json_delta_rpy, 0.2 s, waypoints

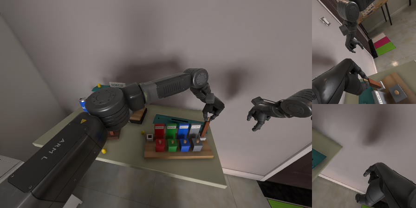R 496 -466 120, 0 0 -100, 95 -31 0, 37, tips 15 11 124, 15 83 126, 6 43 74, -10 40 66, -21 39 59. L 478 -236 164, 0 0 -100, -6 100 -1, 0, tips 14 -35 124, 17 -52 125, 6 -45 63, -10 -43 56, -22 -42 51. Base. Camera 117 0 500, 82 2 -58, 3 -100 0

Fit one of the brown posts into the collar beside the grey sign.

{"right": {"position": {"x": 2.8, "y": -0.9, "z": -1.0}, "rotation": {"roll": -0.7, "pitch": -0.1, "yaw": 0.1}, "thumb": {"thumb_x": 0.0, "thumb_y": 0.1, "thumb_z": 0.0}, "index": {"index_x": 0.0, "index_y": 0.2, "index_z": 0.0}, "middle": {"middle_x": 0.0, "middle_y": 0.0, "middle_z": 0.1}, "ring": {"ring_x": 0.0, "ring_y": 0.0, "ring_z": 0.1}, "little": {"little_x": -0.5, "little_y": 0.0, "little_z": 0.3}}, "left": {"position": {"x": 1.4, "y": 1.3, "z": 3.9}, "rotation": {"roll": 0.5, "pitch": 0.3, "yaw": -0.1}, "grip": 0.03, "thumb": {"thumb_x": -0.1, "thumb_y": 3.8, "thumb_z": 0.1}, "index": {"index_x": -0.2, "index_y": -2.3, "index_z": -0.4}, "middle": {"middle_x": 0.0, "middle_y": 0.0, "middle_z": -0.1}, "ring": {"ring_x": -0.3, "ring_y": 1.2, "ring_z": 0.9}, "little": {"little_x": 0.6, "little_y": 0.9, "little_z": 0.6}}, "base": {"forward": 0.1, "left": 0.1, "turn_left": 0.0}}
